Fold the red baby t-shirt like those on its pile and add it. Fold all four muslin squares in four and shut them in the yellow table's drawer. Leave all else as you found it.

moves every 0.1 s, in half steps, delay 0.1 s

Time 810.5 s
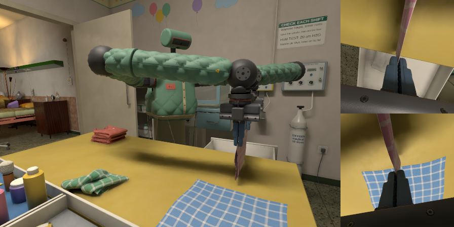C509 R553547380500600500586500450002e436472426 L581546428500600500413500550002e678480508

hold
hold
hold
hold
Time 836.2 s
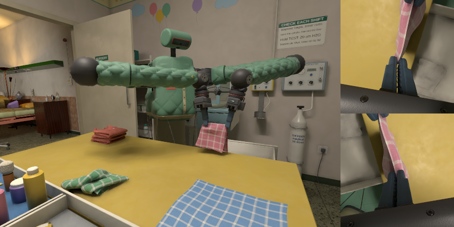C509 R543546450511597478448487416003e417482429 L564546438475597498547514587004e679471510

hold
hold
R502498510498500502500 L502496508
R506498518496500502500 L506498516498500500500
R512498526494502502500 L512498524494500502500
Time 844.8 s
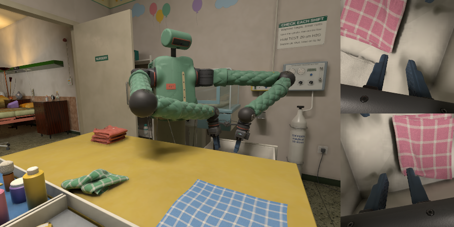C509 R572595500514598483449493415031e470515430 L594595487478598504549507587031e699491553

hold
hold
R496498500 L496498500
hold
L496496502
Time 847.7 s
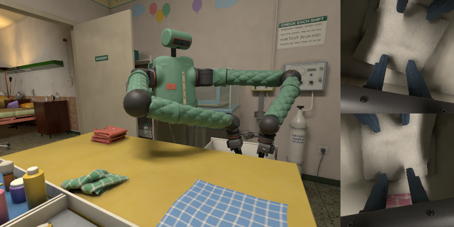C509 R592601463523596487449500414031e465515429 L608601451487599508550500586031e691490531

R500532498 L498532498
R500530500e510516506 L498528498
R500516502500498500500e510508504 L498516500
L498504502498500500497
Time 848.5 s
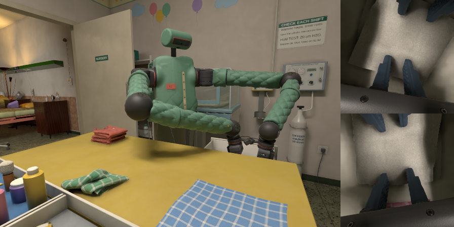C509 R592608462522597487450500413030e466518431 L608608450486599508551500586020e690494529

hold
R498496502
hold
hold
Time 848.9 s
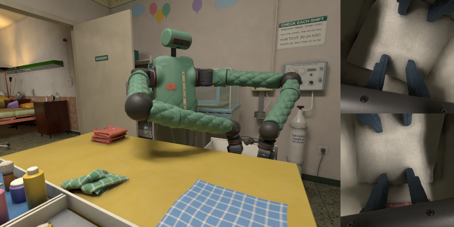C509 R592608462522597487450500413030e466518431 L608608450486599507551501586030e690494529

hold
L498498502
hold
R498498502500502500500 L498498502500500498500
R498500502 L498500502
L498500504
R500500500 L500500504
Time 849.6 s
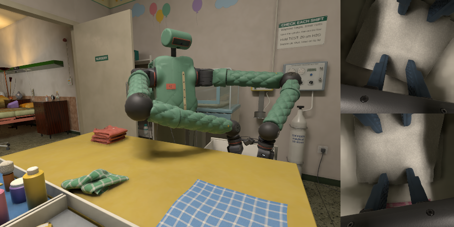C509 R592608462522597487449500414030e466518431 L608609450487599508551500586030e690494529

hold
R502500506 L502500508
R504500512 L506500516
R508500516 L510498520
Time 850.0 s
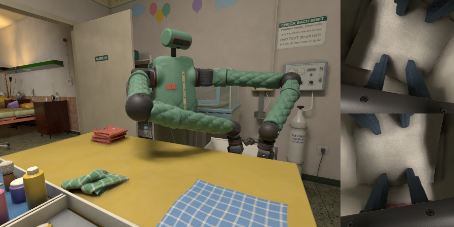C509 R593609463522597487449500414030e466519431 L609609451487599508551500586030e690494529

R508498518 L512498520
R508498518 L510500522
R508500516 L510500522
R508500514 L510498522
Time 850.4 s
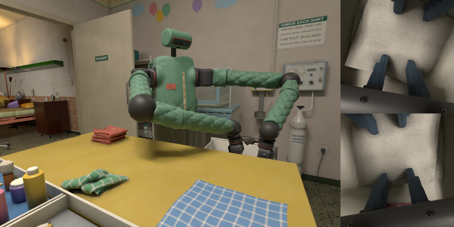C509 R595609466522597487449500414030e469520432 L612609455487599507551500586030e692494534

R508500514 L510498520
R508498516 L510500520
R508498516 L512500522
R508500516 L510500522
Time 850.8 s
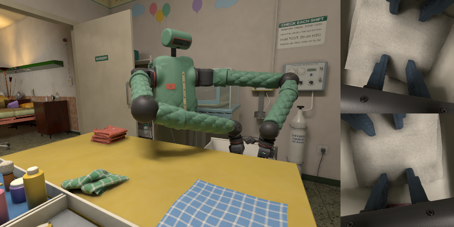C509 R597610469522597487449500414030e472521432 L614610459487599507551500586030e694494538

R506500516 L510498520
R506498516 L510498520
R506498514 L510498520
R504498510 L506498516
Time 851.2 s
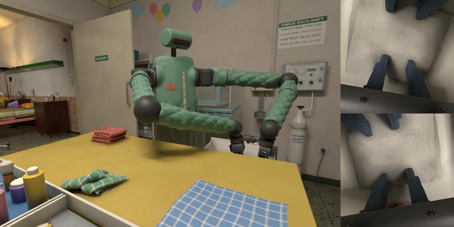C509 R599610472522597487449500414030e474522433 L617610463487599507551500586030e696494543

R502498506
hold
hold
hold
R496490502 L498488500502500500500
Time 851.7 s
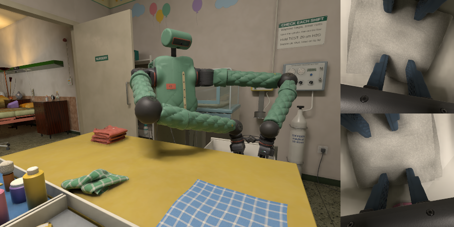C509 R600610472522597487449500414030e475523433 L618610465487599507551500586030e696494545

R494480500 L496478498
R490470498 L492468492
R486464492 L490462486
R480466484 L484464476
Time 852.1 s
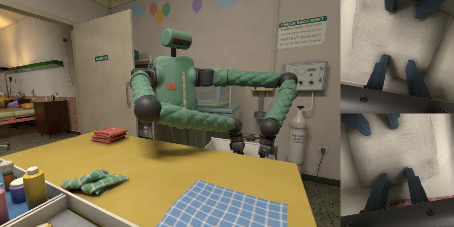C509 R599607472522597487449500414030e474521433 L617607464487599508550500586030e696493545

R476474480 L480472468
R476486480e478488492 L480486468
R478494482e482492494 L484496472
R484500486 L488500480
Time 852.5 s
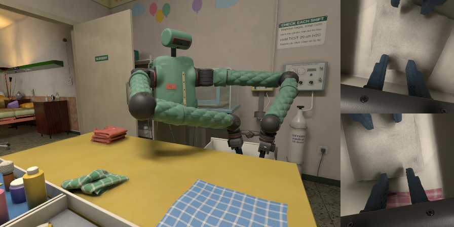C509 R595602469522597487449500414030e469517431 L614602458487599508551500586030e695492540

R490502492 L490500488e490498472
R494500498 Le492500480
L496498500
hold
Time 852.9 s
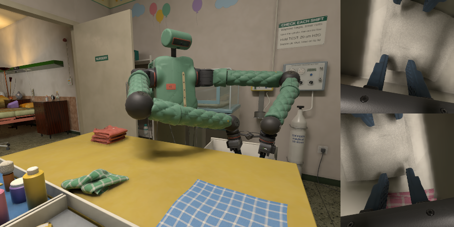C509 R592602466522597487449500414030e466517430 L612602455487599509551499586030e693492536

hold
R496506498502498500500 L496506498
R496514494502498498500 L494514496502500498500
R496520490 L492518496
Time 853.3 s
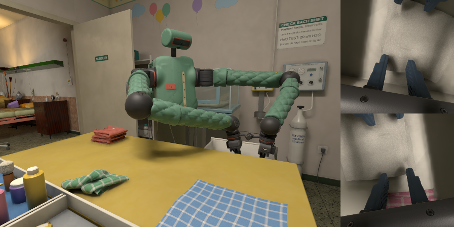C509 R592604466522597488450501413030e466517430 L612604454487599509551499586030e693492535

R496518490502500498500 L492518496502500498500
R494518492504498498500 L494518496502500498500
R494516494 L494516496502500498500
R496510496 L496510498
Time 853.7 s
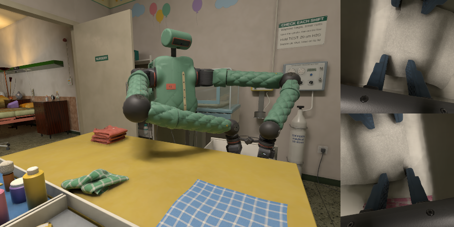C509 R591608464524597490451503413030e464520431 L611608453488599510551497586030e691494532

hold
hold
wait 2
R498498502
R498500502 L496498502
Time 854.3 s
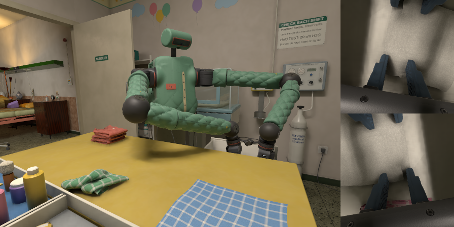C509 R591609463524597490451503413030e463521431 L610609453488599511551497586030e691495530

R500502502 L496500502
R500502500 L498502502
R500502500500500500494 L498502502500500500492
R500502500 L498502502
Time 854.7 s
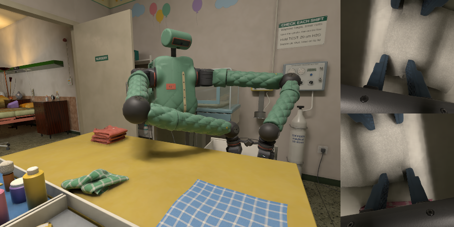C509 R592610463524597490451503413030e463522431 L610610453488599511551497586030e691495530

R500502502500500500493 L498502502
L498502502
R498502502500500500494 L498502502500500500495
hold
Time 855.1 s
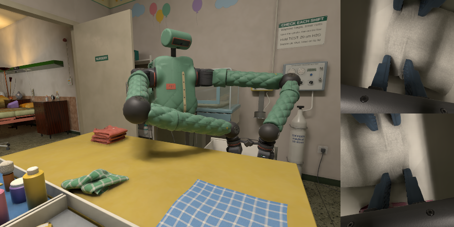C509 R592610463524597490451503413018e464522431 L610610453488599511551497586018e690496530

R498502500500500498494 L498502502500500500493
hold
R498502502500500500494 L498500502500500500494
R498504502500500500494 L498500502500500500494
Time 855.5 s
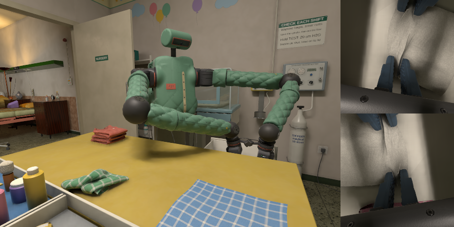C509 R592610463524596490451503413004e463522431 L610610453488599511551497586006e690496530

L500502502
R498502502
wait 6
L498500502
hold
hold
L498502502
hold
hold
hold
hold
R498504500
hold
R498502502
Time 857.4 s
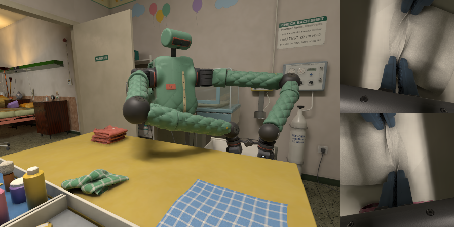C509 R592610463524596490451503413003e463522431 L610610453488599511551497586006e690496530

hold
hold
hold
L498500502
hold
hold
L498502502
hold
R498504500
hold
R498502502
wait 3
R498504500
L500500502
R498502502
L498502500
L498502502500500498490
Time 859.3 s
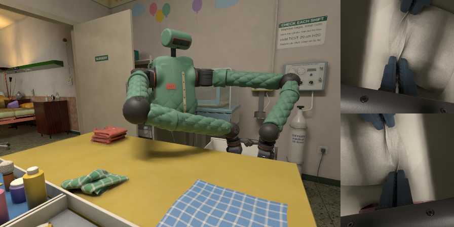C509 R592610463524596490451503413003e463522431 L610610453488599511551497586006e691496530

L498502502
L498502502500500500500
hold
R498504502
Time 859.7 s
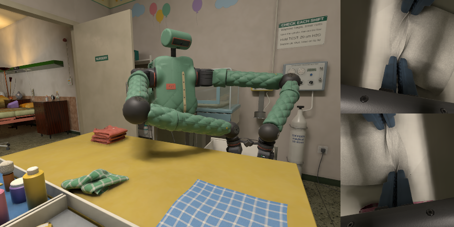C509 R592610463524596490451503413003e463522431 L610610453489599511551496586004e690496530

hold
R498502502
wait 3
L500500502
hold
L498502502
hold
hold
R498496502 L498494502
R498486504500502502500 L500484504498500500500
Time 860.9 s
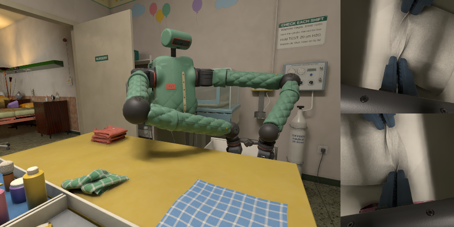C509 R592610463524596490451503413003e463522431 L610610453488599511551496586004e690496530

R498472506 L500470506
R500460510498502502500 L502460508496500502500
R500456510 L502456510
R502458512498500502500 L504458512
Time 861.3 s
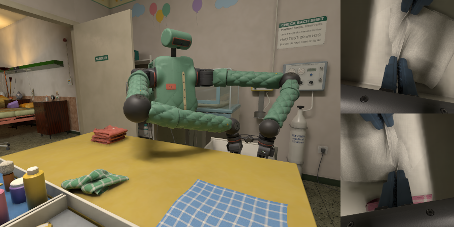C509 R592605464523597489450502414003e464520431 L611604454487599509551499586004e692494533

R502464512e516482498 L504462508498500500500
R502470510498500500500e514484498 L504470508
R500476508498500500495 L502478508
R500484508 L500484506
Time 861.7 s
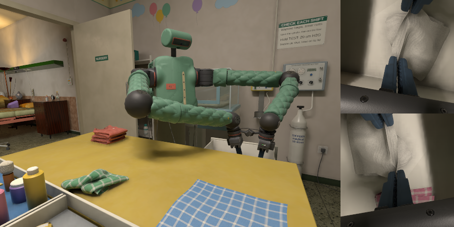C509 R593598466522597488450501414003e466515430 L612598456487599508551500586004e694492538

L500490504500500500500
hold
hold
hold
